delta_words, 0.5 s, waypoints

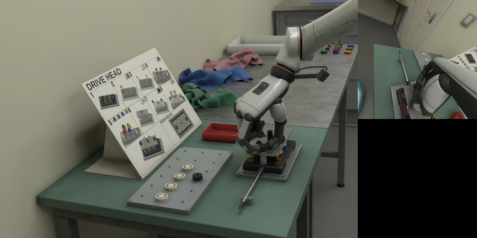R 167 534 1138, 0 100 0, -93 1 -38, 7, tips 24 45 154, 26 84 156, 9 62 97, -14 57 87, -30 57 78. Base. Camera 599, -3 35 94, 100 9 0

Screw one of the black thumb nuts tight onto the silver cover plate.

R right 2 up 2 away 2 cw 20 close 7t502521491i503481490m500500493r500502493l499502495 B500500500
